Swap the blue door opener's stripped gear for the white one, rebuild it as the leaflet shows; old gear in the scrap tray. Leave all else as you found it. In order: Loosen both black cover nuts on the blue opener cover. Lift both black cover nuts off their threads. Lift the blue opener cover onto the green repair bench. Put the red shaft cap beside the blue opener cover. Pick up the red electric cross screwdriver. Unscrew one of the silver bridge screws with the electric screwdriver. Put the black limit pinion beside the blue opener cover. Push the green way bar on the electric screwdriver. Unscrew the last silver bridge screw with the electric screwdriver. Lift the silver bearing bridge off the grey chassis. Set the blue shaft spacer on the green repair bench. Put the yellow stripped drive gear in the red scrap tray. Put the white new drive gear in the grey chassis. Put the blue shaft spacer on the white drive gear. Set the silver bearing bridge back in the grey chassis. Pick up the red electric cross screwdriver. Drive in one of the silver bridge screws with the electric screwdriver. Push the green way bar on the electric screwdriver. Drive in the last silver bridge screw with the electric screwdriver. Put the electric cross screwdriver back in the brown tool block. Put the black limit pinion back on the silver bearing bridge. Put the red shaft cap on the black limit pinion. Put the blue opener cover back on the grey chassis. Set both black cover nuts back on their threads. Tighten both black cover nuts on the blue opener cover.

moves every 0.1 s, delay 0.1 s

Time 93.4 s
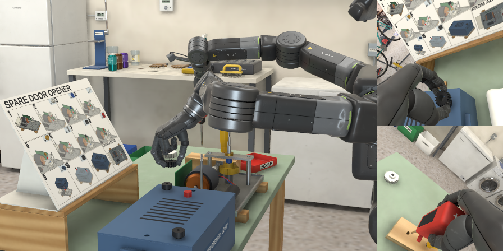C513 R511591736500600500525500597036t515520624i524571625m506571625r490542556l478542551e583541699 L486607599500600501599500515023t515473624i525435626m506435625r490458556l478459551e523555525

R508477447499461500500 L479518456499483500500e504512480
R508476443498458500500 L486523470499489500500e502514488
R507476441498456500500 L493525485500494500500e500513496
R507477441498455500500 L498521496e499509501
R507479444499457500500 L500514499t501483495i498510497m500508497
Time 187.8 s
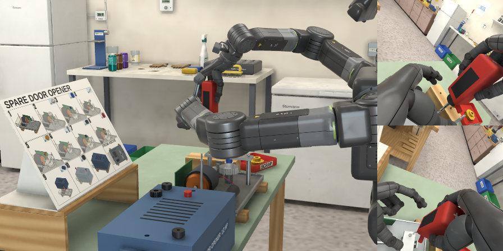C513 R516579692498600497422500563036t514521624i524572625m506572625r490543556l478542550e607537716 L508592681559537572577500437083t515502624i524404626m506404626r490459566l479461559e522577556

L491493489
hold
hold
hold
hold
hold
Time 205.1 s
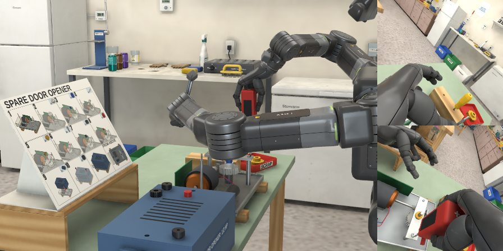C513 R547585681499600498411500545036t513521624i524571625m507573626r489543556l478542550e628542724 L505590678559537572577500436083t515502624i524404626m506404626r490459566l479461559e522577554

R502494498501487500500
R502494498501488501500
R501494496501489501500
R501494496500490502500
R501494497500491501500t504534488i498481495m499483493
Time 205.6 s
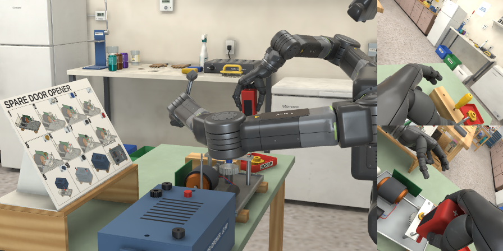C513 R547585680500600499403501525035t521521624i523573625m506571625r489543556l478542550e632545726 L505590678559537572577500436083t515502624i524404626m506404626r490459566l479461559e522577554

R501494498500492501500
R501495498500493501500t500534488
R500499498500495500500t498534488
R500500499500498500500
Rt497534488m500486494
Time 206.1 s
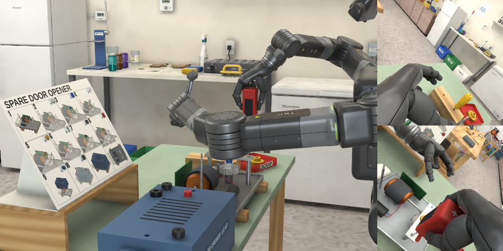C513 R547584680500600499401500515035t522521624i522572625m505570625r489543556l478542550e633546726 L505590678559537572577500436083t515502624i524404626m506404626r490459566l479461559e522577554

hold
Rt497534488i500481495
R501495498
R501489498e501494499
R500483500500501500500e500492498 L499500491498497502500t500494500i500504500m500505500
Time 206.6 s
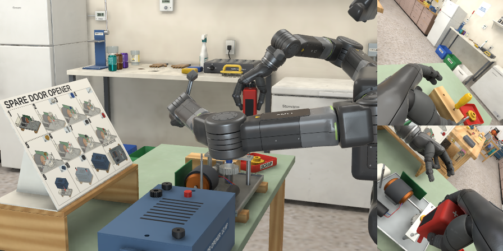C513 R547583680500600499401500516036t517521624i524572625m506572625r489543556l478542550e633546726 L505590678559537572577500436083t515502624i524404626m506404626r490459566l479461559e522577554

R498479503500503500500e499490497 L496502477494493505500t500489500i500510500m500511500
R496479507500507500500t500534488i498482495m500483493 L494504466491490507500t500488500i500510500m500512500
R493480511500511500500 L494504464490490507500t500489500i500510500m500512500e498445472
R491482514500513500500 L495503468490490506500t500490500i500510500m500505500e503444482
R490483517500513500500 L495503471491491505500t500497500i500504500m500505500e507447489
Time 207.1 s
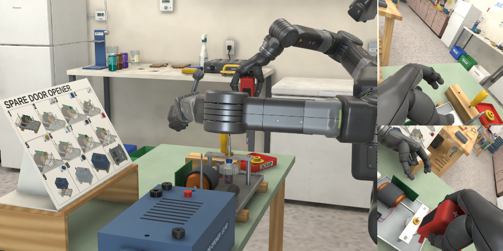C513 R545574684499600498404500528036t515522624i523572625m506572625r489543556l478542550e632541725 L502593665544552573585500448053t515487625i524418626m506419626r490459566l479461559e521556542

R489483521500516501500 L495505468490490505500t500498500i500505500m500504500e507461484
R485481527500522501500 L493507461487488506500t500499500m500502500e505481475
R481478532501527501500 L491507454485485507500t501487498i499508499m500506498r500500499l500500499e504492468
R476480537501531501500 L488508448483483507500t500498500i500501500m500501500r500500501l500501500
R474484542501535501500 L487508444481482507500
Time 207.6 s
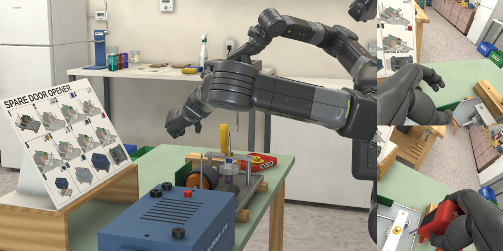C513 R536566699498600498421499561036t515522624i523572625m506573625r489543556l478542550e625535722 L497597646523570567595500468037t516478624i523426625m506425625r490459565l479461559e524545530

R474500545500536501500 L487509443479481505500l500500501e509481480
R475515545500536501500 L488510442477481504500m500499500e510477486
R477528542501534501500 L488510443477481503500e510477491
R477533540501533501500 L487511443477481501500e508482495
R477536538501531501500 L486512443477481499500e507484498
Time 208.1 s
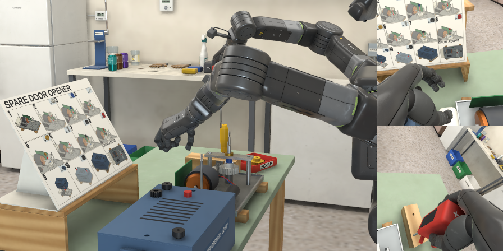C513 R525572718496600500463499593036t515522624i523572625m506573625r489543556l478542550e614534718 L491602620501589545600500496044t515483625i524423626m506423625r490459566l479461560e527538523

R478536537501530501500 L486512443478482498500e506486500
R480538534501528501500 L486512444478482497500e502495501
R482539532502526501500 L486511445478482496500e498504501
R486535525502521501500 L488510453481484495500
R490529518501515501500 L491508463485488495500
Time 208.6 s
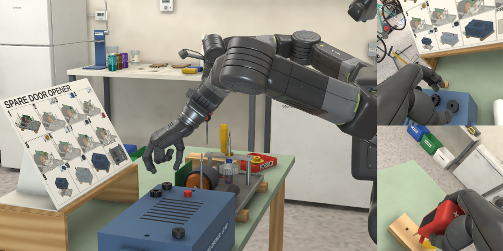C513 R514592736496600503512498599036t514522624i523572625m506573625r489543556l478542550e593543710 L483609591497600508596500529045t515483625i524423626m506423625r490459566l479461560e529534521

R495517510501509500500 L496505478491493497500
L500501491496497499500
L502499498
R502498498500500501500
hold
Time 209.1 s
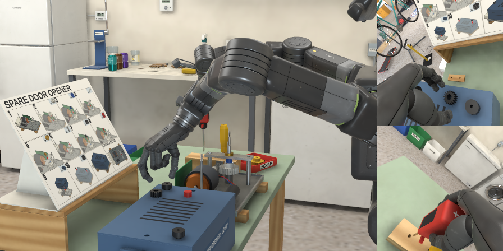C513 R512597739496600504520497598036t514522624i523572625m506573625r489543556l478542550e589546708 L482610585500600500594500535045t515483625i524423626m506423625r490459566l479461560e529535522

hold
R498503500500505500500t503532490m499482494 L496508498e496510500
R497507501500510501500t502531490i499483496m499483494 L492516496e493519499
R497509500500513501500t502530490i499484496 L492521496e492522500
R498505499500513501500t502530491m500484495 L495519497e494516502
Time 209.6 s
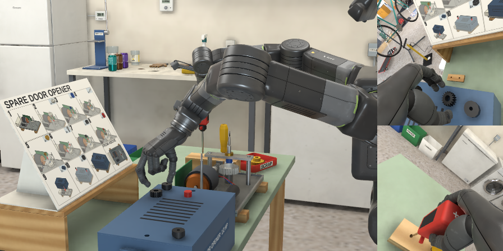C513 R511599739495600504528498596036t514521624i524572625m506573625r489543556l478542550e587547707 L480614584500600500594500535045t515483625i524423626m506423625r490459566l479461560e528538522

R500504498t503529491i498485496 L499515498
R502503499500504500500m499485495 L501511498t500497500i500504500m500503500
L501505499t500491500i500510500m500508500
Lt500488500i500513500m500512500
Rt503528492i499486497 Lt500488500i500507500m500511500
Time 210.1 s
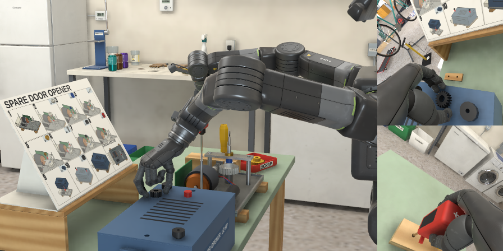C513 R511602739495600504538498593036t514521624i523572625m506573625r489543556l478542550e583550704 L479620584500600500594500535030t515476625i524432626m506431625r490459566l479461560e526543522

Lt500496500i500506500m500505500
Lt500495498i499505498m500502498r500500499
L501501499t501484495i498510497m500507497r500500497l500500498
Lt503473490i498514495m499512494l501500497
L501499499t503471489m499512495r500500497
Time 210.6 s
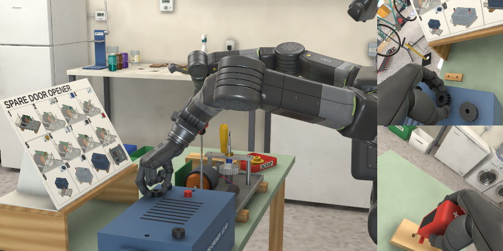C513 R511602739495600504538498593036t514521624i523572625m506572625r489543556l478542550e583550704 L479620584500600500594500535024t515474624i524435625m506434625r490459564l479461558e526543522

L501492499t503471490i498515495m499513495r500500497l501499497
L502483501t503473490
L506473509500503500500m500513495r499500497l500500498
L512469519500508500500r499500497l500500498e504484507
L520472534500514500500e502485515
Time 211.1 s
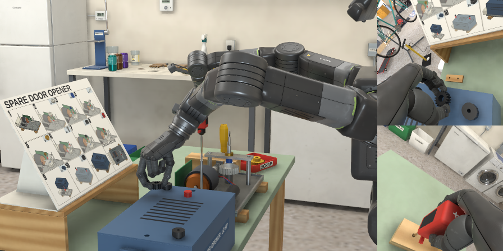C513 R511602739495600504538498593036t514521624i523572625m506572625r489543556l478542550e583550704 L480612587500600500595500531023t515473624i524436625m506434625r490459560l479460555e527539522

L525478545500518500500r500499497l500499498e500488522
L528484552500520500500e499490527
L529487553500521500500e499492529
L530488553500521500500r500499498l500499498e500492530
L530488552500521500500e500495530
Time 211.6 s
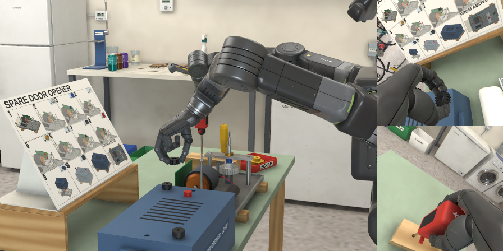C513 R511602739495600504538498593036t514521624i523572625m506572625r489543556l478542550e583550704 L491605609500600500600500503023t515473624i524436625m506434625r490459557l478459552e527534532

L530489553501522500500e500498532
L529491552501522500500e501499532
L529494552501521500500e502500534
L529497552500521500500e502504536
L530500554501522500500e502508537
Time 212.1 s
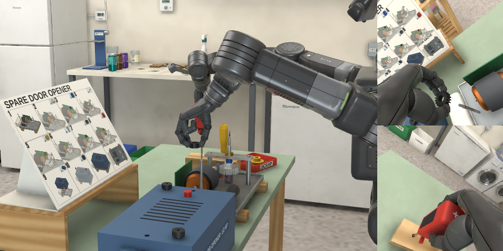C513 R511602739495600504538498593036t514521624i523572625m506572625r489543556l478542550e583550704 L505601635500600500595500467023t515473624i524436625m506434625r490458556l478458551e528532547

L530503553501522500500e503511538
L530505552501521500500e505511538
L530506552501521500500e507513540
L529507553501521500500e508517540
L529508552501521500500e505531538
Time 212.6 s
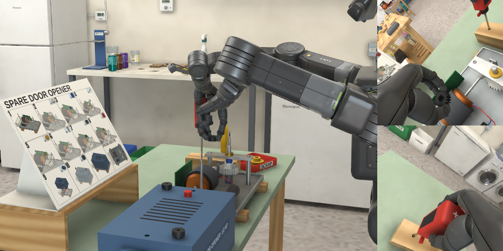C513 R511602739495600504538498593036t514521624i523572625m506572625r489543556l478542550e583550704 L520604664500600499574500433023t515473624i524436625m506434625r490458556l478458551e531538570

L529509551501521500500e503545537
L527511548501520500500e506551537
L520515537501515500500e508545530
L514518524501510500500e507538521
L507512510501505501500e504523511
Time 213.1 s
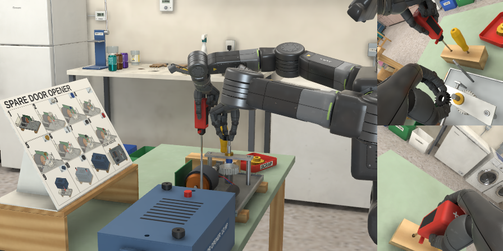C513 R511602740495600504538498593036t514521624i523572625m506572625r489543556l478542550e583550704 L531611685500600499553499415023t515473624i524436625m506434625r490458556l478458551e533558585

R501497498
hold
hold
hold
R501510499 L501503499
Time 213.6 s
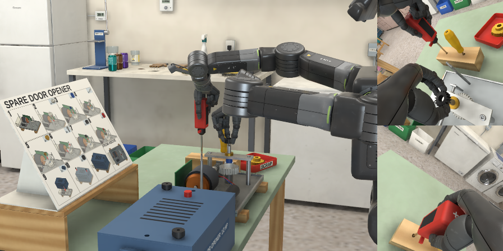C513 R511602739495600504538498593036t514521624i523572625m506572625r489543556l478542550e583550704 L532612686500600500551500414023t515473624i524436625m506434625r490458556l478458551e534561586

R501521498 L502506499
R501530498 L502508499
R501527499 L501506499
R501522499 L501504498
R501515499t502521495i499489498m500489497
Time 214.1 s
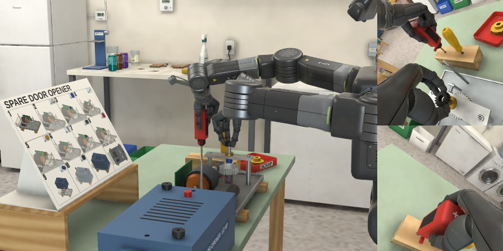C513 R511615739495600504538498593036t514521624i523572625m506572625r489543556l478542550e582556704 L532615686500600500551500414023t515473624i524436625m506434625r490458556l478458551e534562586

R501507499t501507499i500496499m500496499
R501501498t500499500i500501500m500501500
Rt500499500i500502500
Rt500499500i500502500m500502500
Rt500498500i500502500m500502500
Rt500494500i500505500m500506500r500499501l500499501
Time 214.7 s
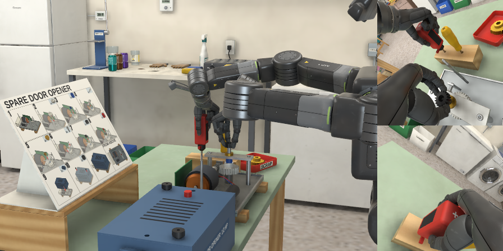C513 R511617739495600504538498593041t514518624i523574626m506574626r489543556l478542550e582557704 L532616686500600500551500414023t515473624i524436625m506434625r490458556l478458551e534563586

Rt500491500i500510500m500510500r500500503l500499503
R501496499t501493500i500508500m500507500r500499505l501498506
R501484499r501496505l501500504
R501470499t501499500r500498505l501500502
R501458498r500499504l500500502
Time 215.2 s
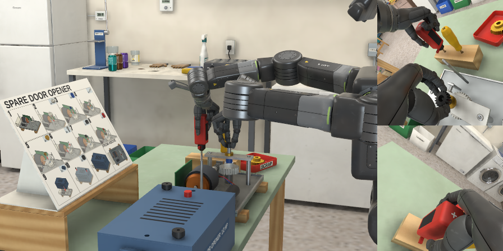C513 R511615740495600504538498593059t515510624i524583626m506583626r490541561l478540555e582556704 L532616686500600500551500414023t515473624i524436625m506434625r490458556l478458551e534563586

R501454498r500501503
R501457498r500500502
R501466498r500500502l500500502
R501479499t500501500
hold
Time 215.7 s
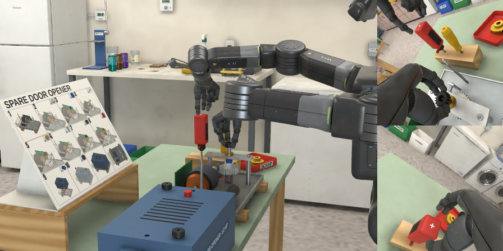C513 R511596739495600504538498593059t515510624i524583626m506583626r490540565l478540558e583547703 L532616686500600500551500414023t515473624i524436625m506434625r490458556l478458551e534563586

hold
Rl501499501
hold
L501502499
R501498498 L500509499e501515502
L500513499e501520502
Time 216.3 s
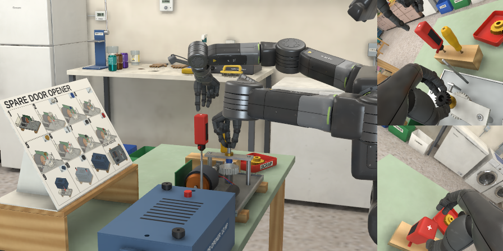C513 R511594739495600504538498593058t515510624i524583626m506583626r490540566l479539560e583546703 L532616686500600500551500414023t515473624i524436625m506434625r490458556l478458551e534564586

L500511498
L501507499
L501505499
Li497516494m500512495r500499500
L501500498
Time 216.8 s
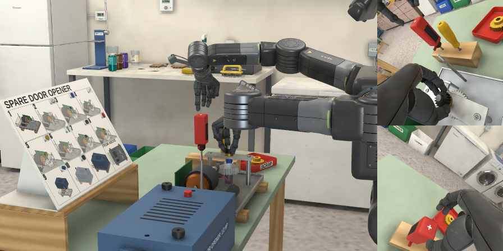C513 R511594739495600504538498593058t515510624i524583626m506583626r490540566l479539560e583546702 L532621686499600500551501414023t515473624i524436625m506435625r490458556l478458551e534568586

Lt501486497i499508498m500506498
Lt500501500i501500500m500501500r500501500
Li500499500m500499500
L501500498t500501500i500498500m500498500
Lt500501500i500498500m500498500
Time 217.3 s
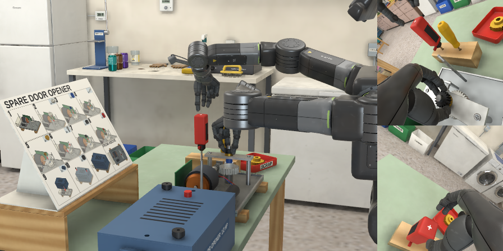C513 R511594739495600504538498593058t515510624i524583626m506583626r490540566l479539560e582546702 L532621686500600500551501414027t515475624i524434625m506433625r490458556l478458551e534568586

Lt500502500i500497500m500497500
L501491499t500507500i500491500m500491500r500500503l500501503
L501476499t500507500i499491500r500501503
L498465490500497500500t500499500i499499500m500501500r500501507l501502506
L493463474500491500500l500501504
L488470458500484500500r500500503l500500503e484479471
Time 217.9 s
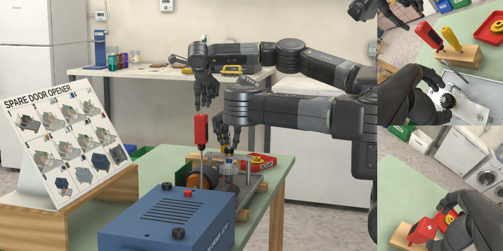C513 R511594740495600504538498593058t515510624i524583626m506583626r490540566l479539560e583546703 L532612684500600500553500415038t515480624i524427626m506427625r490459561l478460556e532563583

L485479448500480500500r500500502l500500502e483480465
L483487443500478499500r500500502
L482490441500477499500
L483491441499477500500r500500502l501500501
L483491441499477500500
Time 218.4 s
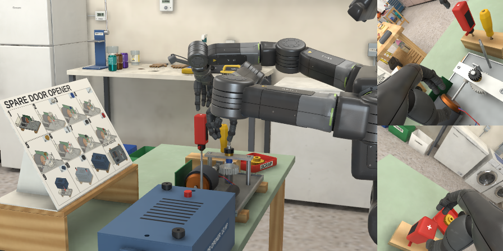C513 R511594739495600504538498593058t515510624i524583626m506583626r490540566l479539560e583546703 L524604660500600501578501438032t515477624i523429625m506430625r490459565l478461558e524557564

L483492441499477500500e492491461
L482493441499477500500l500500501e494492462
L483496441499477500500e496493462
L483500441500477499500
L482505441500477499500
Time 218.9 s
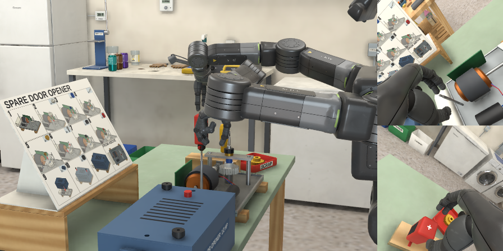C513 R511594739495600504538498593058t515510624i524583626m506583626r490540566l479539560e583546703 L516601632500600501596501471032t515477624i523429625m506430625r490460566l479461560e521554544

L482509441499477500500
L483511441499477500500e502504463
L484512442499478500500
L484512444499478500500
L483512444499478500500
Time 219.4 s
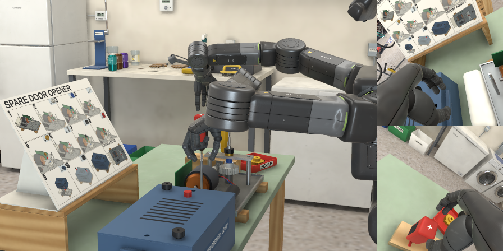C513 R511594739495600504538498593058t515510624i524583626m506583626r490540566l479539560e583547703 L508606604500600501600500509032t515477624i523429625m506430625r490460566l479461560e522557525

L485511449500480500500
L488508459500484500500
L493505473500490500500
L497502487499495500500e502500494
Le500498499
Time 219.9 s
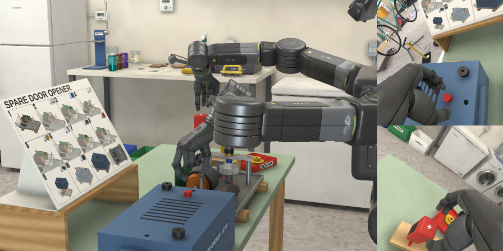C513 R511594739495600504538498593058t515510624i524583626m506583626r490540566l479539560e583547703 L502611584500600501594500535032t515477624i523429625m506430625r490460566l479461560e526560513

hold
L501499500
L500500499
L497507498
L494515497
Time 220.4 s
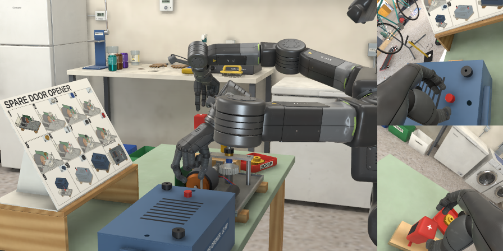C513 R511594739495600504538498593058t515510624i524583626m506583626r490540566l479539560e583547703 L501611584500600500594500535032t515477624i523429625m506430625r490460566l479461560e525560514

L494519497
L496518498
L499514499
L501511499t500498500i500503500m500502500
L501506499t500492500i500509500m500508500
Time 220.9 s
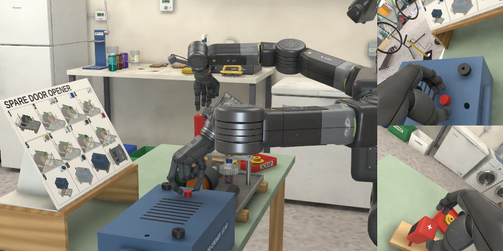C513 R511594739495600504538498593058t515510624i524583626m506583626r490540566l479539560e583547703 L499619583500600500594500535032t515477624i523429625m506430625r490460566l479461560e525565513

Lt500489500i500512500m500511500
Lt500489500i500509500m500511500
Lt500497500i500506500m500505500
Lt501496499i500502499m500502499
Lt502486495i499507497m500506496r500500497l500500498
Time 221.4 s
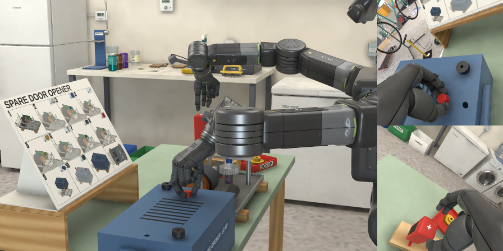C513 R511594739495600504538498593058t515510624i524583626m506583626r490540566l479539560e583547703 L499620583500600500594500535014t515469625i524440626m506440626r490460566l479461560e525565513

Lt503475490i498511495m500511494
L501498500t503474489i498512495m500512494l501500497
L501492500t502474489i497514495m499514494r500500497e500493502
L501484501t502475490l501499498
L504475507500503500500r500500497l500500498
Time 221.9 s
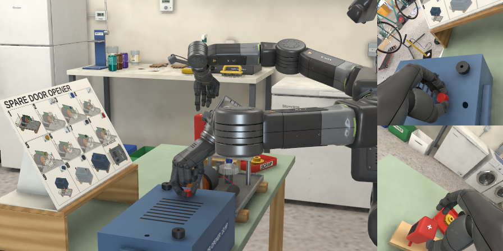C513 R511594739495600504538498593058t515510624i524583626m506583626r490540566l479539560e583547703 L499620583500600500594500535010t516466623i524441625m506440625r490460563l479461557e525564513

L507471517500507500500r500500497l500500498
L512472532500513500500
L515477545500517500500r499499497l500499498
L518483553500521500500e492490535
L519485554500521500500e494488538
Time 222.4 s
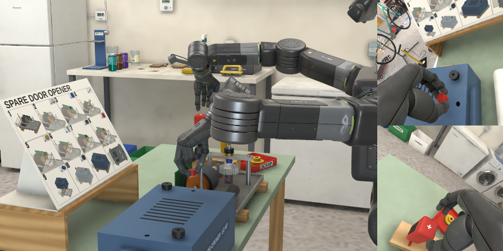C513 R511594739495600504538498593058t515510624i524583626m506583626r490540566l479539560e583547703 L503607597500600500598500518010t515466624i523442625m505440625r490459558l479460553e523558524

L519487554500521500500r500499498l500499498e496489539
L520487554501521500500
L519490554501522500500
L519492554501522500500
L518495554501522500500e501499537
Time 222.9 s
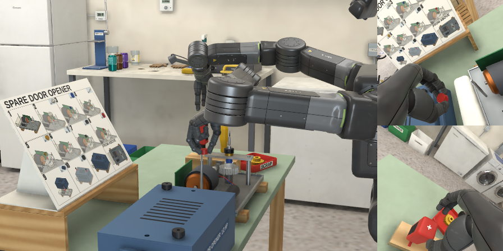C513 R511594739495600504538498593058t515510624i524583626m506583626r490540566l479539560e583546702 L512602624500600500598500482010t515466624i523442625m505440625r490458556l478458551e521554543

L519498555501522500500e503499538
L519502554500521500500
L519501554501522500500
L520506553501522500500t501475490r500499500
L519507553501522500500e510508538
